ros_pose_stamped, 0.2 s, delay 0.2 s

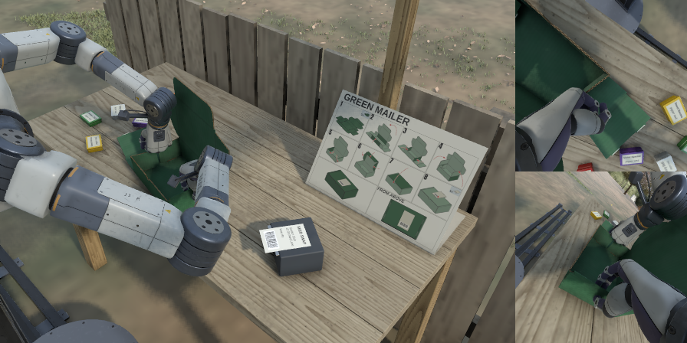R 474 -62 58, 1 10 -100, 7 99 10, 15, tips 14 34 123, 23 64 125, 6 65 124, -10 42 61, -21 40 55. L 487 234 67, 12 84 -52, 20 49 85, 0, tips 35 -65 102, 21 -42 64, 6 -40 63, -10 -38 58, -22 -38 54. Base. Camera 28 -958 956, 46 61 -64, 80 -61 -1
right_pose: {position: {x: 0.4743, y: -0.0621, z: 0.0581}, orientation: {x: 0.034, y: 0.998, z: 0.049, w: 0.002}}
right_gripper: {position: 0.0154}
right_thumb: {thumb_x: 0.0144, thumb_y: 0.0339, thumb_z: 0.1227}
right_index: {index_x: 0.0232, index_y: 0.0640, index_z: 0.1245}
right_middle: {middle_x: 0.0064, middle_y: 0.0646, middle_z: 0.1244}
right_ring: {ring_x: -0.0096, ring_y: 0.0416, ring_z: 0.0606}
right_little: {little_x: -0.0215, little_y: 0.0403, little_z: 0.0547}
left_pose: {position: {x: 0.4875, y: 0.2335, z: 0.0665}, orientation: {x: 0.118, y: 0.865, z: 0.489, w: 0.001}}
left_gripper: {position: 0.0000}
left_thumb: {thumb_x: 0.0347, thumb_y: -0.0647, thumb_z: 0.1018}
left_index: {index_x: 0.0205, index_y: -0.0419, index_z: 0.0636}
left_middle: {middle_x: 0.0060, middle_y: -0.0403, middle_z: 0.0635}
left_ring: {ring_x: -0.0099, ring_y: -0.0376, ring_z: 0.0585}
left_little: {little_x: -0.0216, little_y: -0.0377, little_z: 0.0544}
base: {forward: 0.0000, left: 0.0000, turn_left: 0.000}

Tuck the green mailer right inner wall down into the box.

right_pose: {position: {x: 0.4751, y: -0.0652, z: 0.0548}, orientation: {x: 0.034, y: 0.990, z: 0.139, w: 0.005}}
right_gripper: {position: 0.0004}
right_thumb: {thumb_x: 0.0172, thumb_y: 0.0505, thumb_z: 0.1171}
right_index: {index_x: 0.0219, index_y: 0.0523, index_z: 0.1215}
right_middle: {middle_x: 0.0053, middle_y: 0.0535, middle_z: 0.1207}
right_ring: {ring_x: -0.0097, ring_y: 0.0417, ring_z: 0.0606}
right_little: {little_x: -0.0215, little_y: 0.0402, little_z: 0.0546}
left_pose: {position: {x: 0.4862, y: 0.2383, z: 0.0567}, orientation: {x: 0.123, y: 0.852, z: 0.508, w: -0.011}}
left_thumb: {thumb_x: 0.0345, thumb_y: -0.0652, thumb_z: 0.1014}
left_index: {index_x: 0.0205, index_y: -0.0423, index_z: 0.0644}
left_middle: {middle_x: 0.0060, middle_y: -0.0403, middle_z: 0.0634}
left_ring: {ring_x: -0.0099, ring_y: -0.0390, ring_z: 0.0608}
left_little: {little_x: -0.0226, little_y: -0.0377, little_z: 0.0554}
